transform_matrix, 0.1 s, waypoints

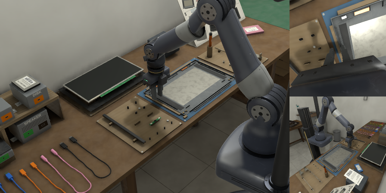R 525 -3 843, 3 0 -100, -15 -99 0, 24. Camera -263 1010 1816, 51 -61 -60, -80 -60 -7
matrix: 0.987 -0.154 0.032 0.525 -0.154 -0.988 -0.004 -0.003 0.032 -0.001 -0.999 0.843; gripper: 0.024

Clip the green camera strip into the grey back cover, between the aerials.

matrix: 0.954 -0.155 0.258 0.496 -0.150 -0.988 -0.038 0.042 0.261 -0.002 -0.965 0.846; gripper: 0.020
